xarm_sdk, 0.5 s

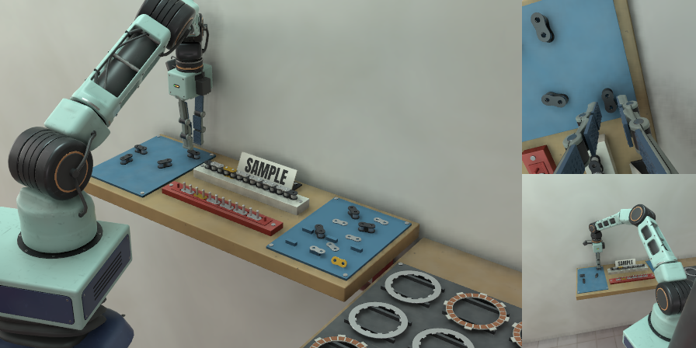R 652 -32 937, 0 0 -100, 92 -38 0, 26. Base. Camera -1154 -693 1846, 85 23 -47, 26 -97 0
arm.set_servo_cartesian([652.1, -31.6, 937.4, 179.9, 0.0, 67.7])
arm.set_gripper_position(160)
base.move(0.0, 0.0, 0.0)

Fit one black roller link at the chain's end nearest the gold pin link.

arm.set_servo_cartesian([652.3, -31.1, 926.6, 179.7, -0.1, 67.7])
base.move(0.0, 0.1, 0.0)
